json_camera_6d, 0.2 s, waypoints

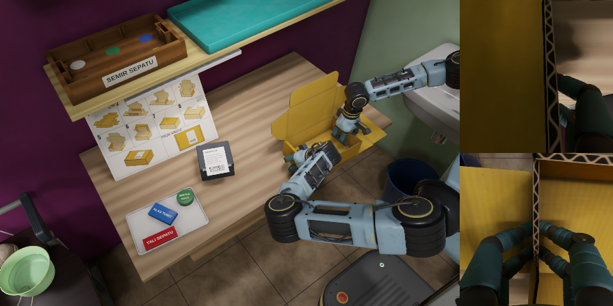R 429 -52 1308, 6 62 78, -82 48 -32, 0, tips 17 -6 130, 19 6 130, -19 5 129, -19 -7 130. L 230 25 1246, -28 9 96, -85 45 -29, 12, tips 19 11 127, 19 -18 128, -19 -13 128, -19 8 129. Base. Camera 1786, -5 -62 -78
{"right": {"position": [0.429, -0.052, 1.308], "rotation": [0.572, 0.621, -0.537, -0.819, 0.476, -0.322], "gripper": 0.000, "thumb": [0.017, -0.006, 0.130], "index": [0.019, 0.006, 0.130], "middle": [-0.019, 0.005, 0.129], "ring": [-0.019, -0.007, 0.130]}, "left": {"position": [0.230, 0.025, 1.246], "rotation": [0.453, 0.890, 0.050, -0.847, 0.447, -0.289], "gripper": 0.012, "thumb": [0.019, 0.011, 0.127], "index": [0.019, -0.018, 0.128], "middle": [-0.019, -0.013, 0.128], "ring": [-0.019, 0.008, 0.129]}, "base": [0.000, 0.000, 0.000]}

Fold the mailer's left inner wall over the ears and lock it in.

{"right": {"position": [0.428, -0.052, 1.310], "rotation": [0.574, 0.619, -0.536, -0.817, 0.475, -0.326], "gripper": 0.000, "thumb": [0.019, 0.014, 0.119], "index": [0.019, -0.023, 0.111], "middle": [-0.019, -0.023, 0.111], "ring": [-0.019, 0.021, 0.111]}, "left": {"position": [0.229, 0.024, 1.248], "rotation": [0.453, 0.890, 0.049, -0.847, 0.447, -0.289], "gripper": 0.000, "thumb": [0.019, 0.004, 0.125], "index": [0.019, -0.010, 0.126], "middle": [-0.019, -0.002, 0.124], "ring": [-0.019, -0.012, 0.121]}, "base": [0.000, 0.000, 0.000]}
